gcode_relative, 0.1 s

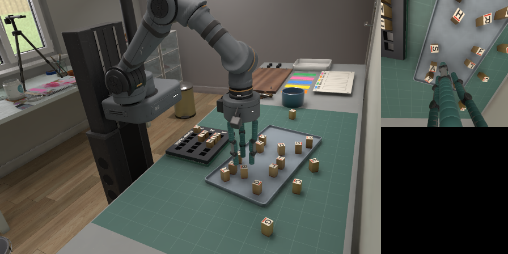R 529 -121 68, 0 -1 -100, 60 80 0, 37. Base. Camera 791 -808 546, -48 76 -44, 87 48 -11

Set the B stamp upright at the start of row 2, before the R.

G91 G1 X-0.9 Y0.1 Z-6.5
